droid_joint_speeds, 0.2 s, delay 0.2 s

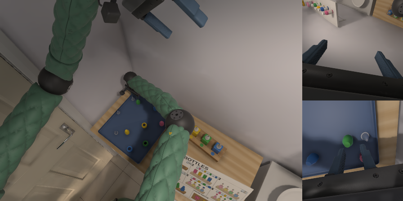R joints 80 12 -109 62 -90 67 -104, 920 20 87, 0 0 -100, 40 92 -1, 34. L joints 91 -6 -35 86 -95 97 -115, 659 -281 913, 0 -75 -67, 42 61 -68, 110. Torso joints 922. Base. Camera 335 -315 1169, 46 17 -87, 25 -97 -6

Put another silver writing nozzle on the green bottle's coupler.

[-0.05, -0.09, 0.01, -0.16, 0.01, -0.01, -0.06, 0.69, 0.00, 0.00, 0.00, 0.00, 0.00, 0.00, 0.00, 0.00, 0.000, 0.000, 0.000, 0.00]
